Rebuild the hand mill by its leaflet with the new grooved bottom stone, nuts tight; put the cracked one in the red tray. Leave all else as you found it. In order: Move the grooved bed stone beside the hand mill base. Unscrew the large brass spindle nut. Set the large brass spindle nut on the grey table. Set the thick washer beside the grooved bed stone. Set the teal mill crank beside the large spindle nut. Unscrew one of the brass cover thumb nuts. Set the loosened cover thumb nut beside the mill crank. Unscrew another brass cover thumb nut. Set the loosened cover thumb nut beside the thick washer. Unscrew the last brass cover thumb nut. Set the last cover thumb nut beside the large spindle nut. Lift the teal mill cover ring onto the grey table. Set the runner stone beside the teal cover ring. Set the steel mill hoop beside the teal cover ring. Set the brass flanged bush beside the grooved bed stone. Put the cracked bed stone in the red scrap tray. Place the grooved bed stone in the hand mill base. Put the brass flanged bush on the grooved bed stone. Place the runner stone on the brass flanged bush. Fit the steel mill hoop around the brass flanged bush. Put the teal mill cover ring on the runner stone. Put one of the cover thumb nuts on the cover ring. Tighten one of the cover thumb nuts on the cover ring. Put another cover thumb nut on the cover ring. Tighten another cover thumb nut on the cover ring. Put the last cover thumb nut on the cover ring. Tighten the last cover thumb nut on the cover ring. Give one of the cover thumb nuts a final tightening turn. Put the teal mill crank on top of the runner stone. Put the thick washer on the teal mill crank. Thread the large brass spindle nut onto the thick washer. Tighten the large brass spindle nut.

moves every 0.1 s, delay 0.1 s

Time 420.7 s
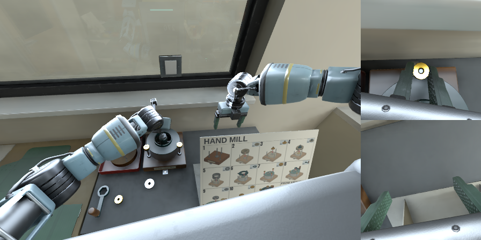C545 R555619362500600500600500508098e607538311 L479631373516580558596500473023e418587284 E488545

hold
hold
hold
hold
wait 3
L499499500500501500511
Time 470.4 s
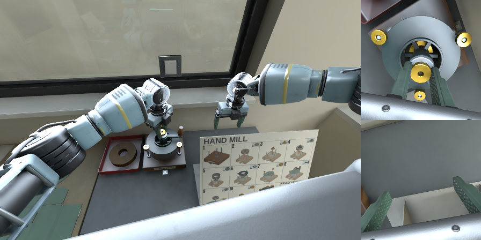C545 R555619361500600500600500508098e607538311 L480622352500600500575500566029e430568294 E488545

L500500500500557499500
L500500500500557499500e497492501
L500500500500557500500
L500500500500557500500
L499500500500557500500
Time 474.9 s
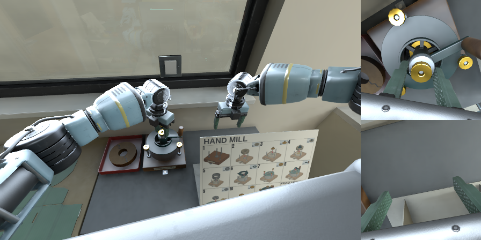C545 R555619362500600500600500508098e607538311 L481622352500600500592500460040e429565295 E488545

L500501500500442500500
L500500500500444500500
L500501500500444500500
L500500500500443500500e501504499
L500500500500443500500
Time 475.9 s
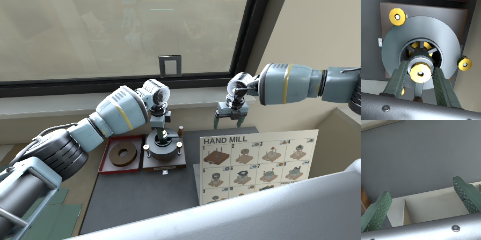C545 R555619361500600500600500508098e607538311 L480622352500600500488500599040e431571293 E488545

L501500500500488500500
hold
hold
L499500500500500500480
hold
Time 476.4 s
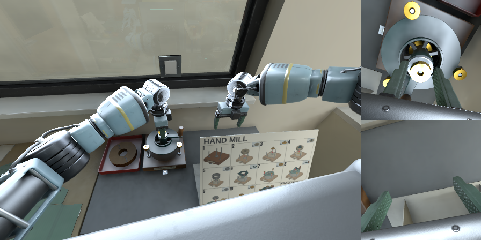C545 R555619361500600500600500508098e607538311 L481622352500600500478500597034e431572293 E488545

L500500500
hold
L500500500500504500500
L500500500500524500500
L500500500500545500500e497492502
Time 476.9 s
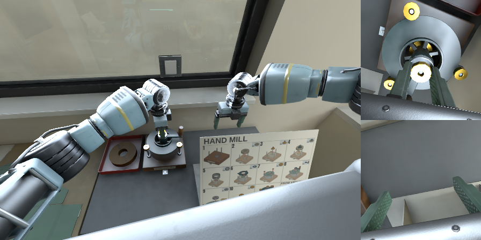C545 R555619361500600500600500508098e607538311 L481622351500600500492500600029e431571293 E488545

L500500500500554500500
L500500500500556500500
L500500500500557500500
L500500500500557500500
L500500500500558499500e497492501
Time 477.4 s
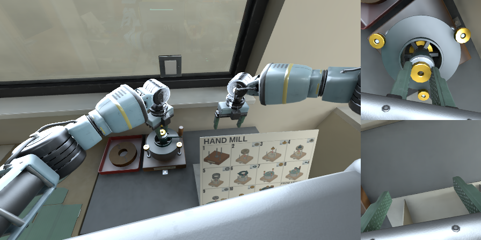C545 R555619361500600500600500508098e607538311 L481622351500600500581500558029e430568294 E488545

L500500500500558499500
L500500499500556500500
L499500499500556500500
L499500499500557499500e497494501
L499500499500558500500
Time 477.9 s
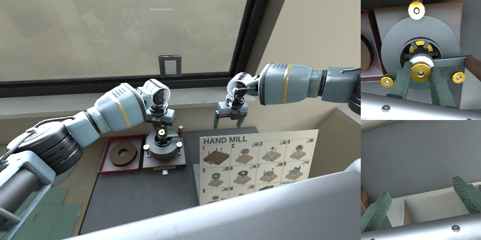C545 R555620362500600500600500508098e607539311 L481622352500600500591500457029e429565295 E488545

L499500500500557500500
L499500500500557500500
L499500500500556500500
L498500500500557500500e497494502
L498500500500557500500
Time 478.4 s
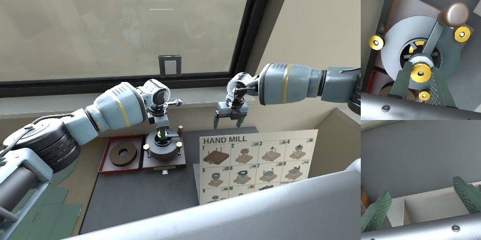C545 R555620362500600500600500509098e607539311 L481622352500600500507500400029e428563296 E488545

L498500500500557500500
L498500500500556500500
L498500500500556500500e500495501
L498500501500557500500
L499500501500557500500
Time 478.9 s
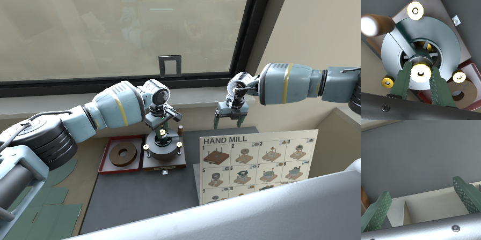C545 R555619362500600500600500508098e607538311 L480622352500600500416500445029e428561296 E488545

L499500501500556500500
L499500501500557500500e499495501
L499500501500557500500
L499500501500553500500
L499500501500534500500
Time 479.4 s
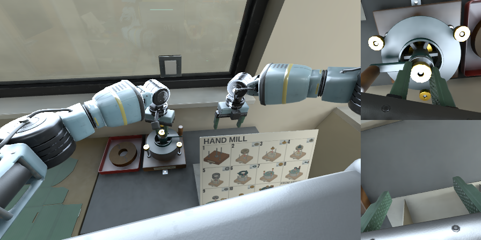C545 R555619362500600500600500508098e607538311 L481622352500600500410500544029e428559296 E488545

L499500501500512500500
hold
hold
L499500501500499500511
hold
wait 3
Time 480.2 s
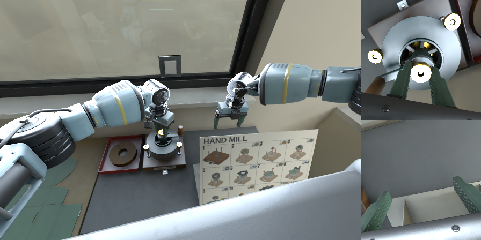C545 R555619362500600500600500508098e607538311 L480622352500600500415500553031e428559296 E488545

hold
L501500500500496500500
L501500500500476500500
L500500500500454500500e500500500
L499500500500443500500
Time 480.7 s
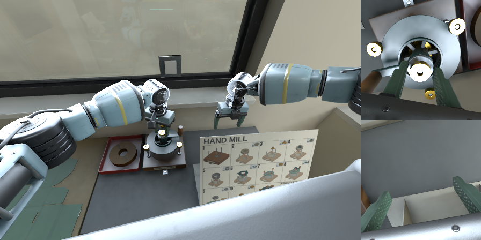C545 R555619362500600500600500508098e607538311 L480622352500600500402500521040e428560296 E488545

L500499500500441500500
L500500499500442500500
L500500500500441500500e500501500
L500501500500441500500
L500500500500441500500
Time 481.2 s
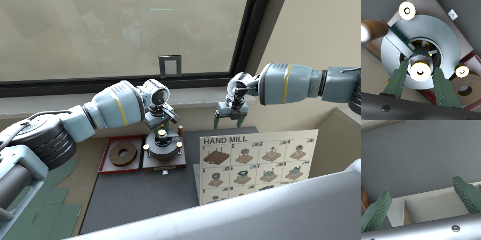C545 R555619362500600500600500508098e607538311 L480622352500600500436500423040e428561296 E488545

L500500499499441500500
L500500500500442500500e500502500
L501500500500442500500
L500500500500441500500
L500500500500441500500
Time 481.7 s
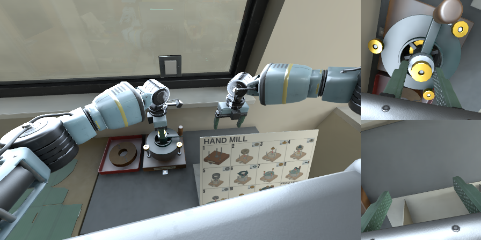C545 R555619362500600500600500508098e607538311 L480622352500600500539500408040e428563295 E488545

L500500499500442500500e501503499
L500500499500441500500
L500500500500442500500
L500501500499441500500
L500500501500445500500e501503500
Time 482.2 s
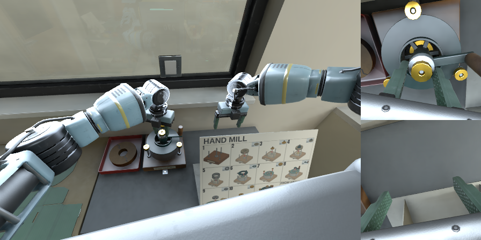C545 R555620362500600500600500508098e607539311 L480622352500600500600500492040e429566295 E488545

L500500500500466500500
L500500500500487500500
hold
hold
L500500500500500500480
hold
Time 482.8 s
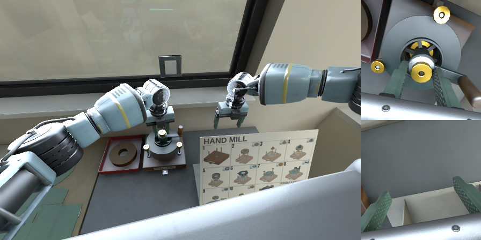C545 R555619362500600500600500508098e607538311 L480622352500600500597500523040e429566295 E488545

hold
hold
L499500500500504500500
L499500500500522500500
L499500500500540500500
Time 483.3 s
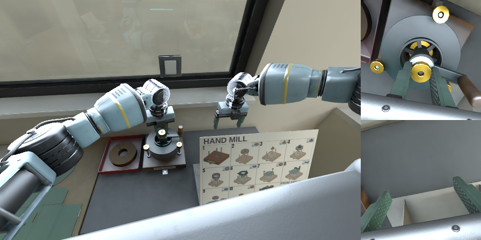C545 R555619362500600500600500508098e607538311 L481622352500600500599500517029e429566295 E488545

L499500500500549500500
L499500500500552500500
L499500500500552500500e498493501
L499500501500551500500
L499500501500552500500
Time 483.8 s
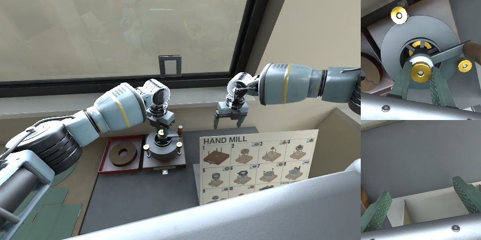C545 R555619362500600500600500508098e607538311 L481622352500600500574500432029e429564295 E488545

L499500501501551500500
L499500501500552500500
L499500501500551500500e498494501
L499500501501551500500
L499500501500549500500
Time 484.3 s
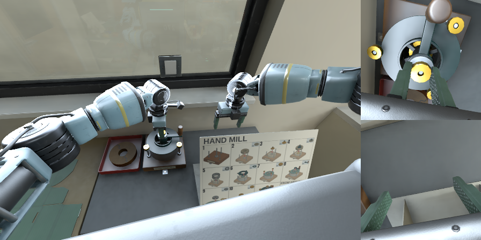C545 R555619362500600500600500509098e607539311 L481622352500600500487500401029e428562296 E488545

L499500501500540500500
L499500502501530500500
L499500502501525500500
L499500502501524500500
L499500502500518500500
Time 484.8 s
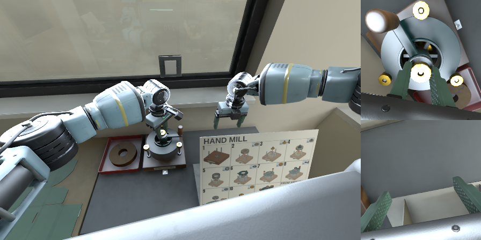C545 R555619362500600500600500508098e607538311 L481622352500600500433500426029e428562296 E488545

L500500500500495500500
hold
hold
hold
hold
L501500500500509500500
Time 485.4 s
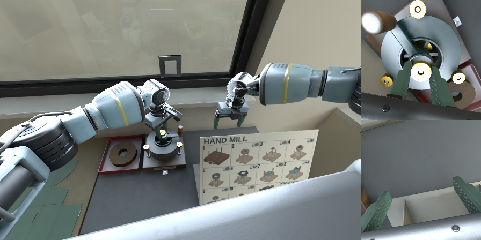C545 R555619362500600500600500508098e607538311 L480622352500600500433500425029e428562296 E488545

L501500500500516500500
L501500500500515500500
hold
L500500500
hold
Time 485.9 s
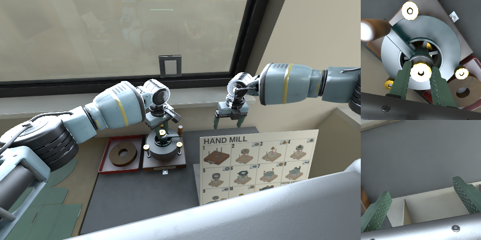C545 R555619361500600500600500508098e607538311 L481622352500600500424500435030e429562296 E488545

L500500500500502500514
hold
hold
hold
hold
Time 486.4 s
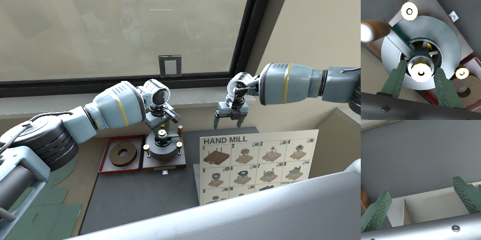C545 R555619361500600500600500508098e607538311 L481622352500600500423500437044e429562296 E488545

hold
L500490499
L498480496499496499507
L491478484496483496500
L484484470493468492508e458501490
L479490463493459489500e445508482
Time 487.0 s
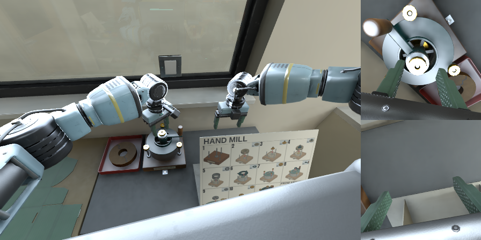C545 R555619362500600500600500508098e607538311 L478615347504600497434500425057e418560294 E488545

L477493461494455487508e439514473
L477496461495454486500e438519465
L478497462497454485507e440518458
L477499462500454484500
L476498464503454485508
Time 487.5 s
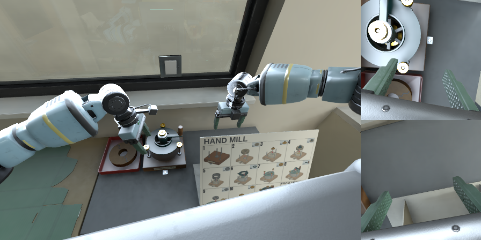C545 R555619361500600500600500508098e607538311 L466612326530595505512501401073e386568274 E488545

L475499464505454486500
L475499466506456487504
L477500471507462490500
L483500479506471493500
L491500488504483496500
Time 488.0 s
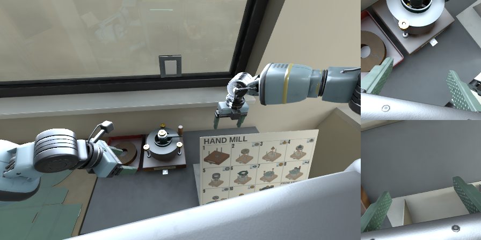C545 R555619362500600500600500508098e607538311 L454611309533585542578501437085e368573248 E488545

hold
L499500500
hold
hold
hold
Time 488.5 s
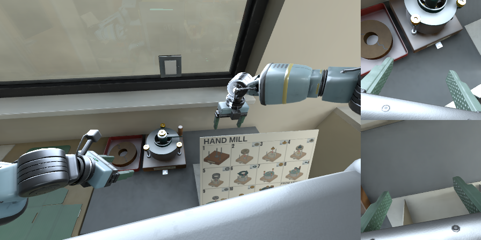C545 R555619361500600500600500508098e607538311 L452611307531583547584500445085e368574246 E488545

hold
hold
hold
hold
hold
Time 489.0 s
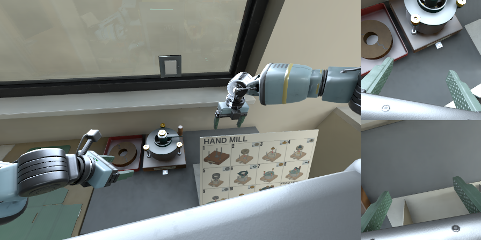C545 R555619361500600500600500508098e607538311 L452611307531583547584500445085e368574246 E488545

hold
hold
hold
hold
hold
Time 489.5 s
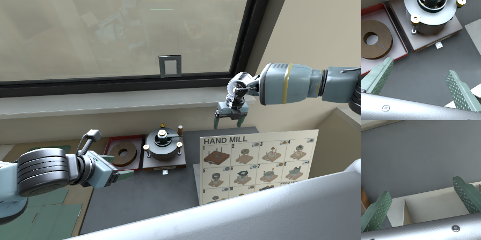C545 R555619362500600500600500508098e607538311 L452611307531583547584500445085e368574246 E488545

done
